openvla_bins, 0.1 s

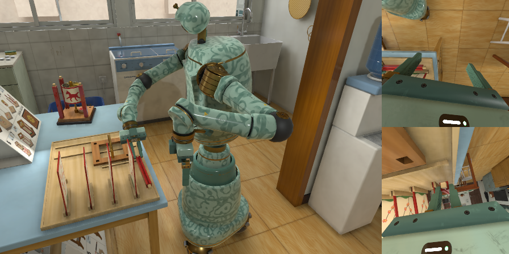R -230 124 1126, 30 89 -35, 92 -18 35, 19. L -26 143 865, -2 87 49, 15 49 -86, 110. Base. Camera 717, 2 -88 -48

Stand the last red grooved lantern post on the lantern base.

128 114 120 128 128 128 0 128 128 128 128 128 128 255 128 128 128
